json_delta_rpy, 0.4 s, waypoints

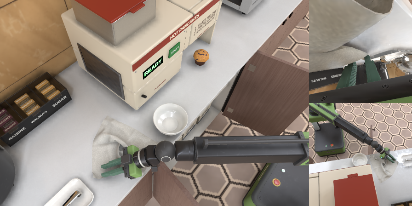R 834 753 25, 58 67 -46, -76 65 0, 21. Camera 503 858 953, 36 -42 -84, -75 -66 1

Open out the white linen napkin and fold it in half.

{"arm": {"position": {"x": 5.4, "y": 11.3, "z": -8.4}, "rotation": {"roll": -1.5, "pitch": 1.8, "yaw": 1.0}}}
